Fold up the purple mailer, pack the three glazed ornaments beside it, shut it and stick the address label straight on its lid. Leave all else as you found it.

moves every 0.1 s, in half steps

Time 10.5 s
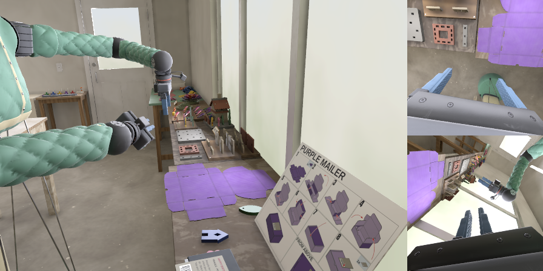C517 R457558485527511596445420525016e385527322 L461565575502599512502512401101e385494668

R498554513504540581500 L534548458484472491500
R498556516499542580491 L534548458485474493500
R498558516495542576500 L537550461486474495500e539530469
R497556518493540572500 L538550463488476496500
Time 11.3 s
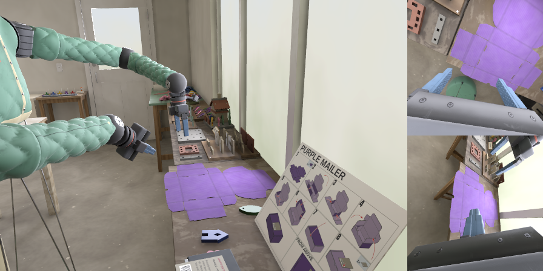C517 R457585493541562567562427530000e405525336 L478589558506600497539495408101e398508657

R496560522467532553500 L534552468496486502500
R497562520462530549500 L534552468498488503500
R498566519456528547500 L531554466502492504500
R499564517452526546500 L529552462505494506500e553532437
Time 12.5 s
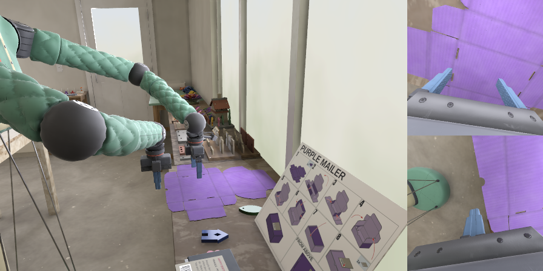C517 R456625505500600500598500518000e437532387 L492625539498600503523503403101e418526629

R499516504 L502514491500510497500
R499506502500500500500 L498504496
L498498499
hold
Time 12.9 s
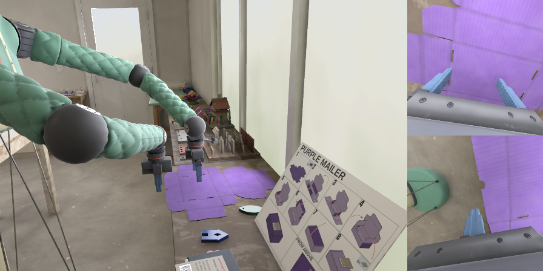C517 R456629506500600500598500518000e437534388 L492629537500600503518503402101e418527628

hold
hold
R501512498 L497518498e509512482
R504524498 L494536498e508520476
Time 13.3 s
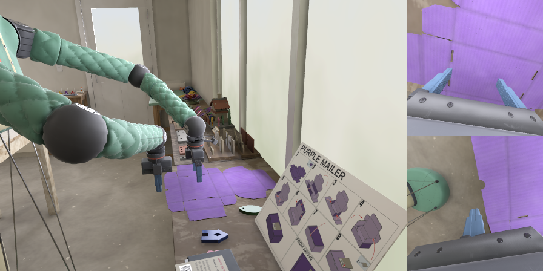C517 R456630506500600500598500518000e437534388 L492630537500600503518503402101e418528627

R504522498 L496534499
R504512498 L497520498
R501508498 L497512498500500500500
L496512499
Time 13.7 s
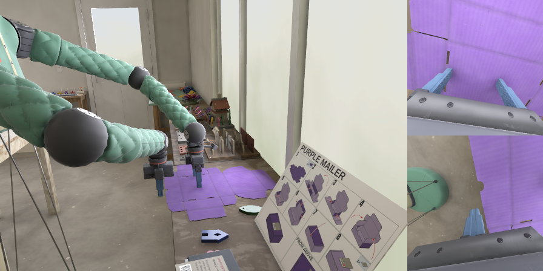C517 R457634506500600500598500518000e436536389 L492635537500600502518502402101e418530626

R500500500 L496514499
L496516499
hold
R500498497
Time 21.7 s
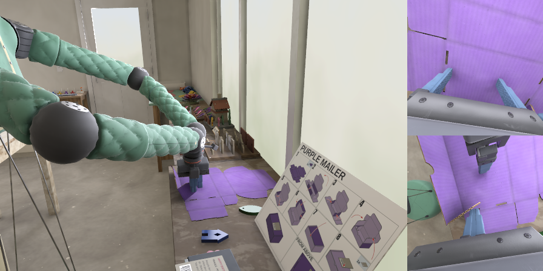C517 R492626497497598520599500514000e435532382 L493635537500600500518500402100e418531626

R574508436489568502500
R577512448485584503500
R569508465485588506500e513508540
R569506475487596508500e517508551
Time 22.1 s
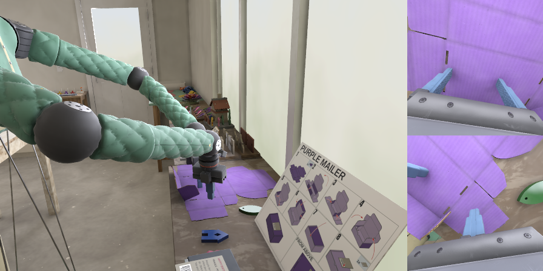C517 R508628487503600509587502452000e436532384 L493635537500600500518500402100e417531626

R566504480487596508500e516512558
R562508482490594507500e518518566
R558512486491590506500e514518568
R547522491495574504500e510522566
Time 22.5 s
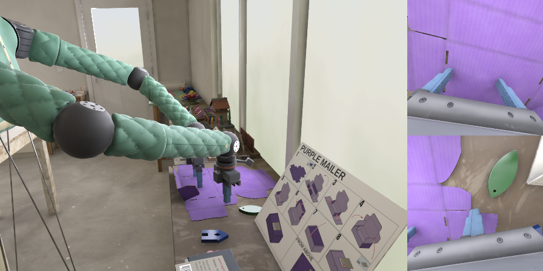C517 R522631484500600500536500407000e439534395 L493635537500600500518500402100e418531626

R532526497497550500500
R518516499498528499500
R506506499
hold
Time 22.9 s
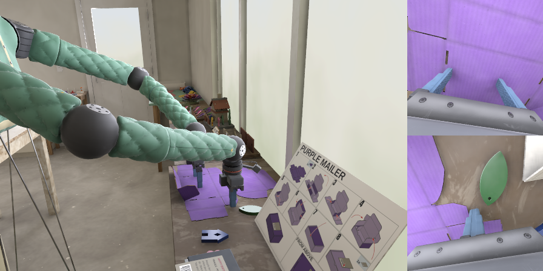C517 R525635484500600500519500402000e439537400 L493635537500600500518500402100e418531626

hold
hold
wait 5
R498504499
R498510503
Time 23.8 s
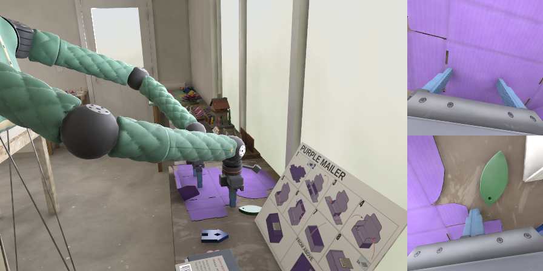C517 R525635484500600500519500402000e439537401 L493635537500600500518500402100e418531626

R496508512
R495502519
R495502516502500501500
hold
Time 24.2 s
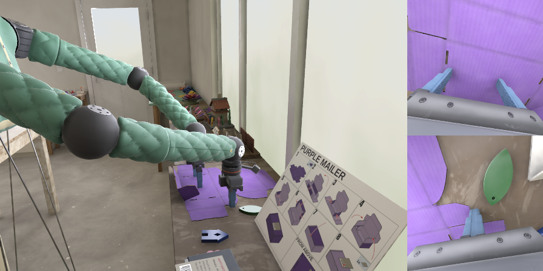C517 R525636485500600499519499402000e439538402 L493635537500600500518500402100e418531626

R496494509
R496486509
R496478512503500500500
R495472514
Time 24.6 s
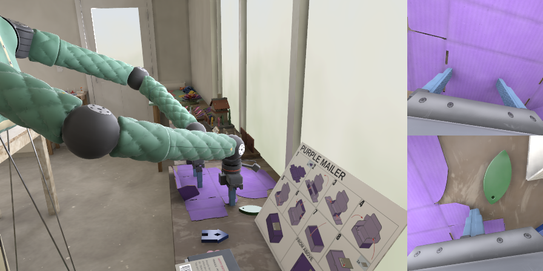C517 R525634485500600499519499402000e440537402 L493635537500600500518500402100e417531626

R495468516
R494468521
R493468525e508490516
R493470530
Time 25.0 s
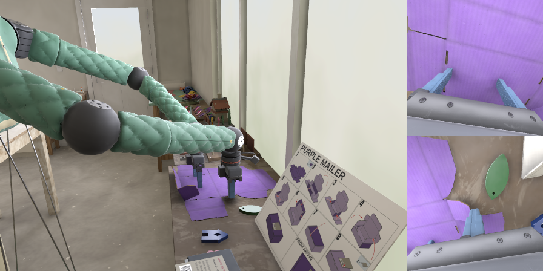C517 R525627488500600499518499402000e441533401 L493635537500600500518500402100e417531626

R492474534
R491476538
R489482544
R488490549
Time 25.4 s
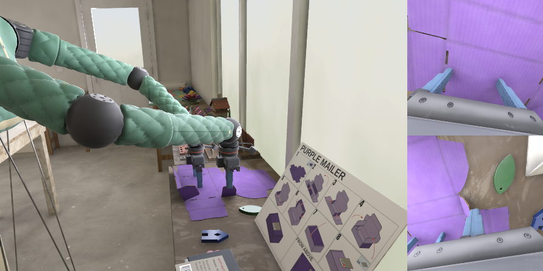C517 R523621495500600500518500402000e442531404 L493635537500600500518500402100e418531626

R488500552
R492500547e508504549
R490508543
R491516538
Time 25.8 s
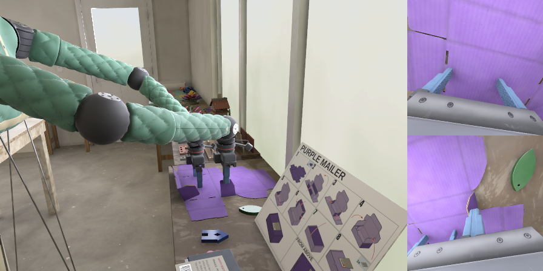C517 R521622506500600500519500402000e444532411 L493635537500600500518500402100e418531626

R491526531
R493530525
R493532515
R494532511
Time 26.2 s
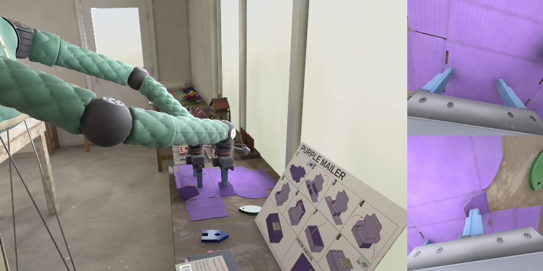C517 R520629512500600500519500402000e443536418 L493635537500600500518500402100e418531626

R498526503
R499516502
R498488499
R499464494e508484503
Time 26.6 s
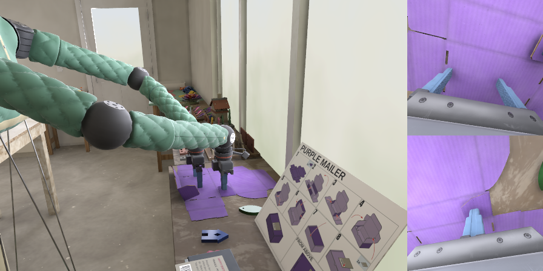C517 R520632513500600500519500402000e442538419 L493635537500600500518500402100e418531626

R502448481e510474487
R504446468500494500521
R501454468500462500500
R498468476500430500540
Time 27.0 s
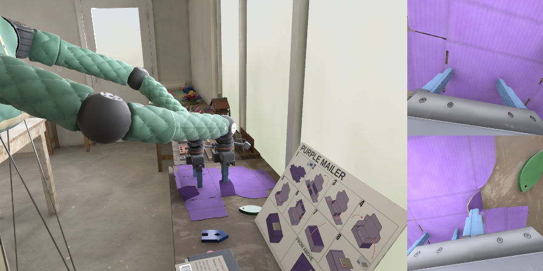C517 R520621508500600500531500405000e444532412 L493635537500600500518500402100e418531626

R496476482500416503540e508480496
R497484485502414504540e507482500
R497492485504412508525e506492509
R497498488504416511528e505502524
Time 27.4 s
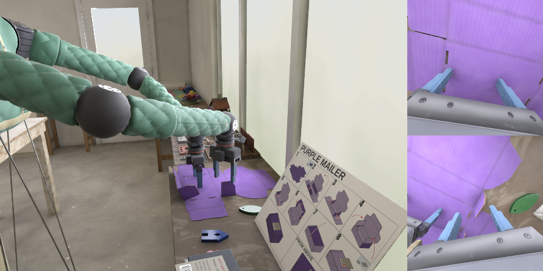C517 R520618504497600501582503443064e445527409 L493635537500600500518500402100e418531626

R497502490505416514500e503500530
R496508489505414514519
R496516489504424511500
R496526492503434510500
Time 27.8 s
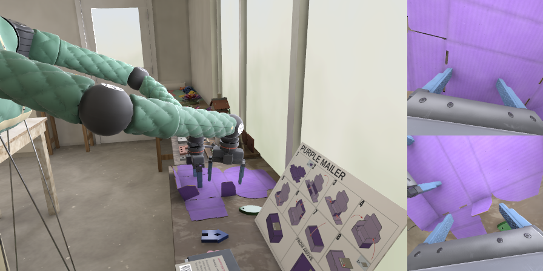C517 R519620502487599499599513502104e446528412 L493635537500600500518500402100e418531626

R498532496501462506500
R497536498
R498524496
R498510499
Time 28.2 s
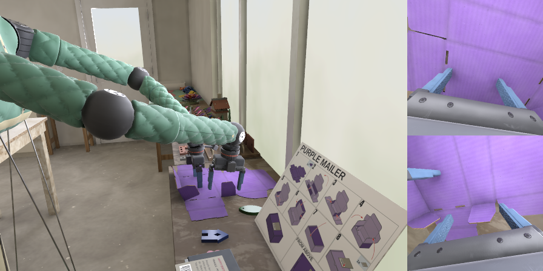C517 R519627502484599497597516519104e445531416 L493635537500600500518500402100e418531626

hold
R498498499
hold
hold
R485496496e501500506 L496530499
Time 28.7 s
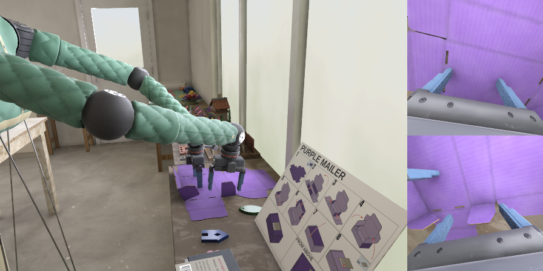C517 R519628502485599497597516518104e445531417 L493635537500600500518500402100e418531626

R472494494e499498492
R475490493 L497530498
R482488494
R481486495
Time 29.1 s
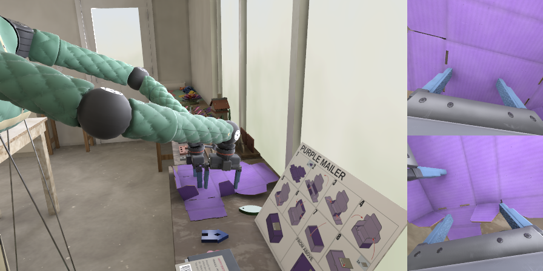C517 R516625501486599497597514518106e445529412 L493635537500600500518500402100e418531626

R478484496
R474482495
R469482491
R466486492
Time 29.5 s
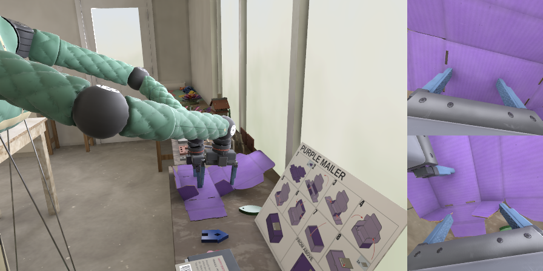C517 R511620500487599497597513518106e444527406 L493635537500600500517500402100e418531626

R463490492
R462496491
R462500491
R462504491499500504500e496506492
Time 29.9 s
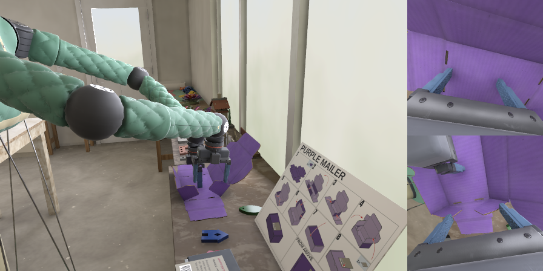C517 R505617499488599498598512518105e444527401 L493635537500600500517500402100e418531625

R463508489e496506492
R469510491
R475512493
R482512494499500504500
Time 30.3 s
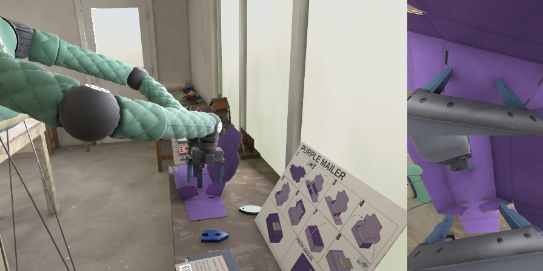C517 R500617498488599498598512518104e443526397 L493635537500600500517500402100e418531625

R486512495
hold
hold
hold
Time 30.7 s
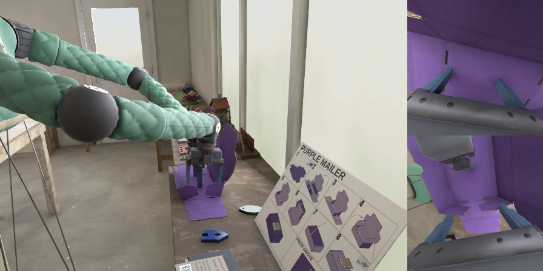C517 R499618498489599498598511519104e442526396 L493635537500600500517500402100e418531625

R482512494500502507503
R473514492499502504500
R478520493501502496500
R489526494503500490487
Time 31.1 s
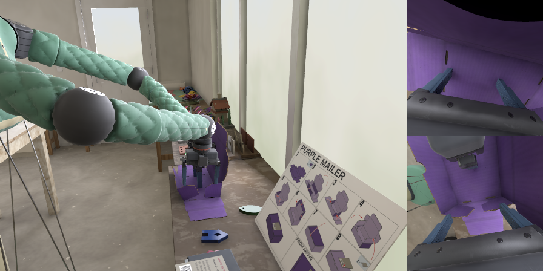C517 R496619498493600499598507517107e441527393 L493635537500600500517500402100e418531625

R496526495500500493500
R500526497500500500476
R500528500
R500524500501500498490
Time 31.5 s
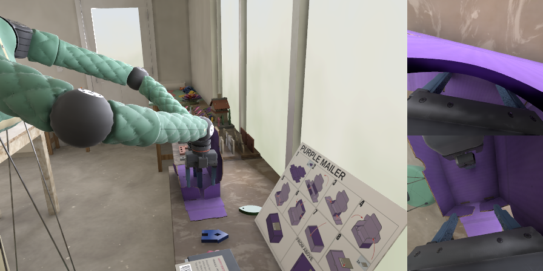C517 R497620498496600500598504518074e441528392 L493635537500600500517500402100e418531625

R500524497501500496500
R497522498501500496491
R498524499500500497500
R494522498500500500500
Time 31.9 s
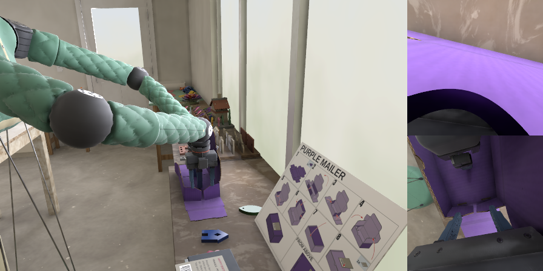C517 R499621498501600500598499518063e441528392 L493635537500600500517500402100e418531625

hold
hold
R495522496 L495504504504498501490
R497522498 L490476507503498500468
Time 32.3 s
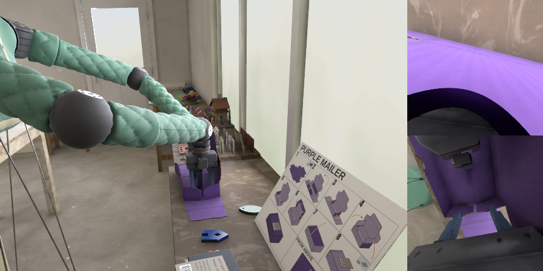C517 R499621498500600500598500518063e440528392 L492635537500600501518501402099e418531626

L479444517497500498500e489470534
L471420525492500494460
L459424537486500489472
L447442543482502487469
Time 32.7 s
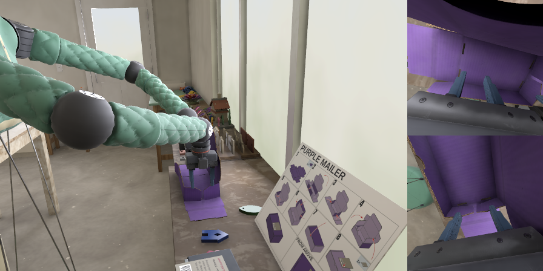C517 R499621498500600500598500518063e440528391 L485620544506600492517491402030e410524639

L435458549484502488500
L426472547487500490481
L416490547e430488562
L412512543e440490550
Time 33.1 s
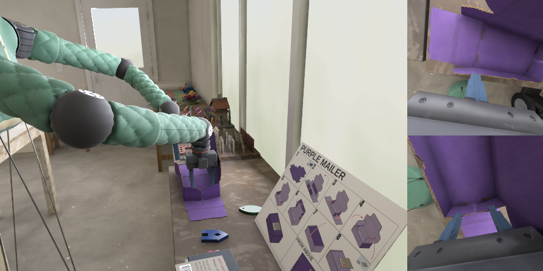C517 R499621498500600500598500518063e440528391 L469616555512598485516483403000e393520657

L437552533e464514521
L474580521e488534496
L505560514499500502500e505526486
L526520512e514506488
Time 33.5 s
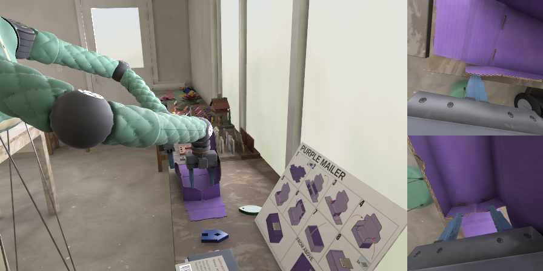C517 R499621498500600500598500518063e440528391 L464628559511598485516483403000e387524659

L534498511
L536496509
L540496503
L546498492
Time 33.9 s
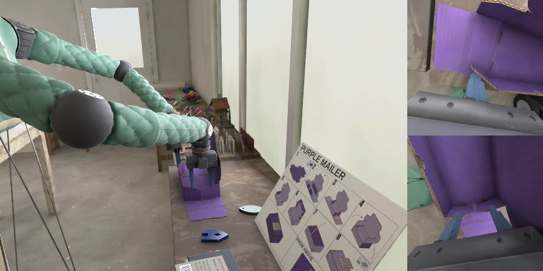C517 R499621498500600500598500517063e440528391 L473628561511598484516483403000e390523657

L547498478
L541498466
L531498459
L522498454e539510462
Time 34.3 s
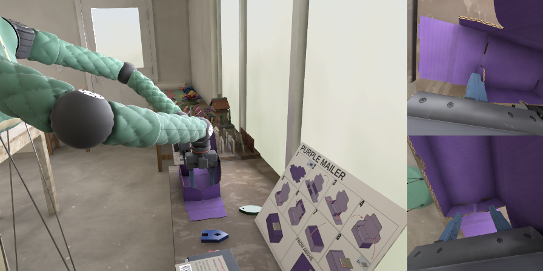C517 R499621498500600500598500517063e440528391 L481628555511598485517483403000e397526651

L512498448
L503498450
L490498454
L482498458
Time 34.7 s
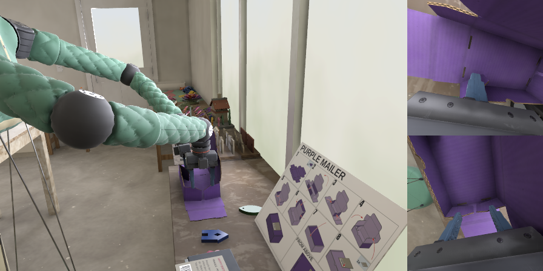C517 R499621498500600500599500517062e440528391 L481628544511598485517483403000e402527646

L478498466
L480498477
L499500502
L516498525
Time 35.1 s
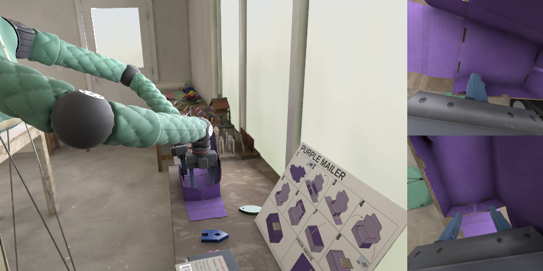C517 R499621498500600500598499517062e440528391 L480628542511598484516483403000e403529644

L521498549e496490509
L516498565497500498500e482486524
L510498576484504488500e452492546
L511498584467508480500e422500563
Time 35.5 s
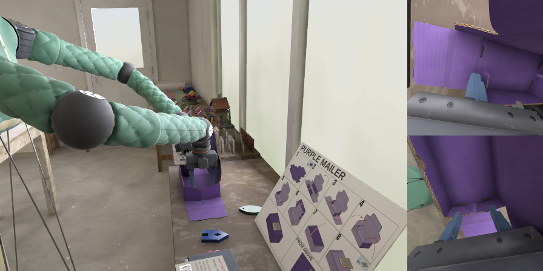C517 R499621498500600500598500517062e441528391 L484628557516596476513474404000e396526652

L519500590459508474500e418504558
L530500593459506474500
L547500576469506479500
L557500551479504484500
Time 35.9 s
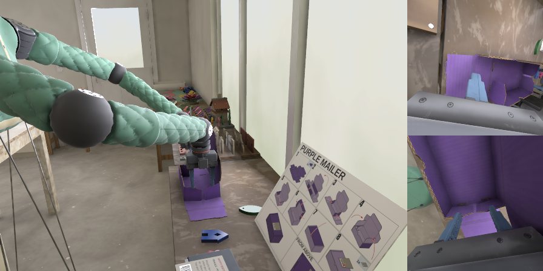C517 R499621498501600500598499517062e440528391 L490629573528583452503450414000e381526662

L541500526487502490500
L515500507
hold
hold
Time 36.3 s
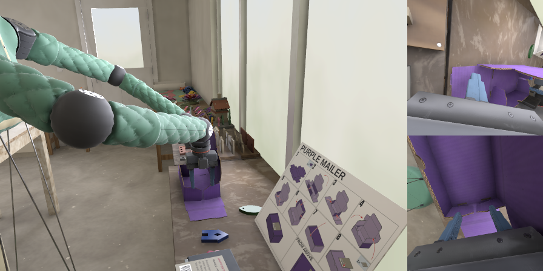C517 R499621498500600500598499517062e440528391 L496629577531579448500445417000e379529662

hold
hold
hold
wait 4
L532498501500502500500
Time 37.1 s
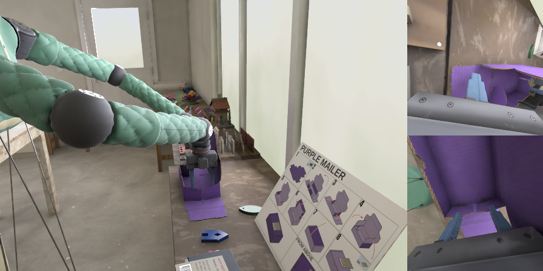C517 R499621498501600500598499517062e440528391 L497629578531579448500445417000e379529662

L564500508
L568500504e550522458
L556498495500500500500e549516459
L537496475
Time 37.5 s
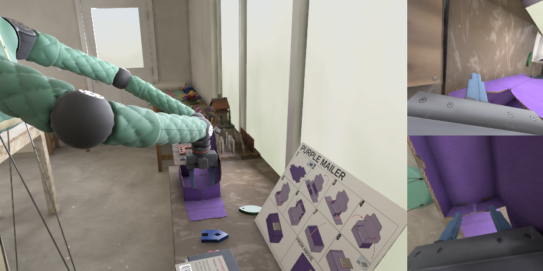C517 R499621498500600500598500517062e440528391 L511630578530579447499444417000e388532655

L517496461
L497496458
L481494468
L466496482503500500500
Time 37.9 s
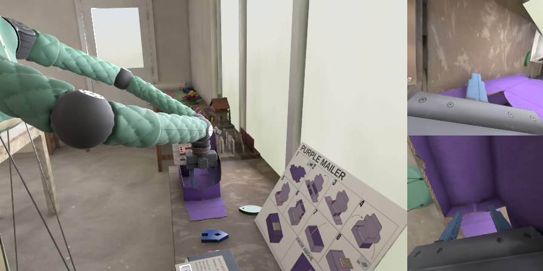C517 R499621498500600500598499517062e440528391 L509629570531579447499445417000e391533653

L453498489504500501500
L448498486506498502500e494486511
L451496475507498500500
L460496467511498496500
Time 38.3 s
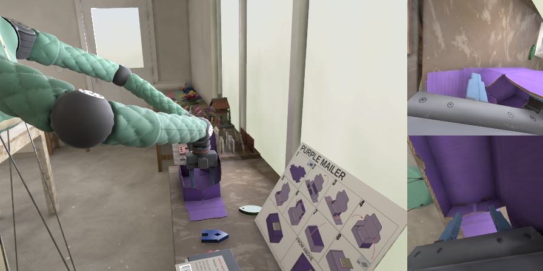C517 R499621498500600500598499517062e440528391 L500629567531581451500448414000e388529657

L466498459510498493500
L473498449506498489500
L483496447502500487500
L494498448502500487500
